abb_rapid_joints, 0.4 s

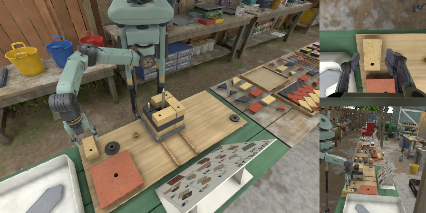R joints 69 110 -99 75 -68 87 160, 742 -313 95, -1 1 -100, -40 92 1, 70. Torso joints 616. Base. Camera 1176 -17 715, -70 9 -70, 12 99 1
MoveAbsJ [68.9,109.6,-99.4,75.1,-68.3,86.8,160.1], vmax, fine, tool0;
g_MoveTo 69.7;
Set_torso [616.5];
Set_base [0.0,0.0,0.0];

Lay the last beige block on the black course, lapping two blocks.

MoveAbsJ [68.9,109.7,-99.7,75.5,-68.7,86.2,161.0], vmax, fine, tool0;
